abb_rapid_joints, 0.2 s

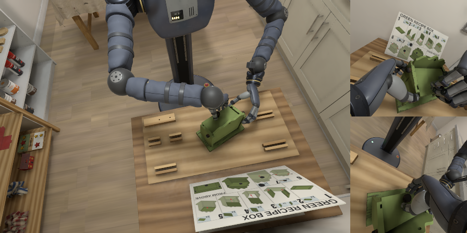R joints 78 15 -85 80 101 -81 -100, 498 28 948, 31 10 -95, -89 37 -25, 36, tips 15 21 125, 21 72 126, 4 72 125, -13 73 121, -28 74 109. L joints 8 47 -35 116 18 -27 96, 511 122 917, 27 -82 -50, -95 -31 -1, 79, tips 15 -1 124, 21 -95 126, 4 -95 125, -12 -90 122, -28 -92 108. Torso joints 737. Camera 816 -138 1685, -43 -1 -90, 24 96 -12
T_ROB_R: MoveAbsJ [77.6,14.6,-85.3,80.1,101.3,-80.8,-99.9], vmax, fine, tool0;
T_ROB_R: g_MoveTo 35.8;
T_ROB_R: Set_thumb [14.9,21.2,124.8];
T_ROB_R: Set_index [21.0,72.2,125.6];
T_ROB_R: Set_middle [4.2,71.8,125.5];
T_ROB_R: Set_ring [-12.9,72.7,121.4];
T_ROB_R: Set_little [-27.5,74.1,109.2];
T_ROB_L: MoveAbsJ [7.8,46.6,-35.2,116.1,17.7,-27.1,96.4], vmax, fine, tool0;
T_ROB_L: g_MoveTo 79.4;
T_ROB_L: Set_thumb [14.8,-0.9,124.4];
T_ROB_L: Set_index [20.6,-95.4,125.5];
T_ROB_L: Set_middle [4.2,-95.3,125.2];
T_ROB_L: Set_ring [-12.0,-90.0,121.7];
T_ROB_L: Set_little [-27.6,-91.6,108.2];
Set_torso [737.4];

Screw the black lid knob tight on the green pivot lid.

T_ROB_R: MoveAbsJ [81.9,7.3,-91.2,74.5,100.3,-90.9,-119.1], vmax, fine, tool0;
T_ROB_R: g_MoveTo 36.0;
T_ROB_R: Set_thumb [14.8,20.8,124.8];
T_ROB_R: Set_index [21.1,72.5,125.9];
T_ROB_R: Set_middle [3.7,71.7,125.5];
T_ROB_R: Set_ring [-12.9,72.0,121.6];
T_ROB_R: Set_little [-27.9,74.1,109.0];
T_ROB_L: MoveAbsJ [7.7,46.5,-35.2,115.9,17.5,-26.8,96.3], vmax, fine, tool0;
T_ROB_L: g_MoveTo 64.3;
T_ROB_L: Set_thumb [15.4,-15.1,124.8];
T_ROB_L: Set_index [21.0,-87.7,126.5];
T_ROB_L: Set_middle [4.8,-89.2,125.2];
T_ROB_L: Set_ring [-12.1,-90.6,121.7];
T_ROB_L: Set_little [-27.5,-91.6,108.2];
Set_torso [739.4];
